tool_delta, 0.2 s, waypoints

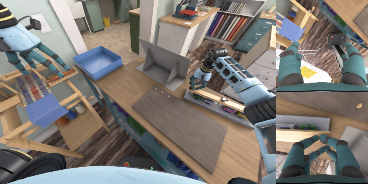R 377 475 428, 1 100 0, -88 0 48, 1, tips 15 -15 132, 19 2 129, -19 10 132, -19 2 125. L -325 213 270, 0 100 0, 99 0 -11, 112, tips 19 66 131, 19 -66 131, -19 -66 131, -19 66 131. Base. Camera 577, 0 78 62, 100 0 0

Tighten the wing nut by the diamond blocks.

R502505502499500473529t503493499i500522501m500515499r500482505 L500500500500500500500 B500501500
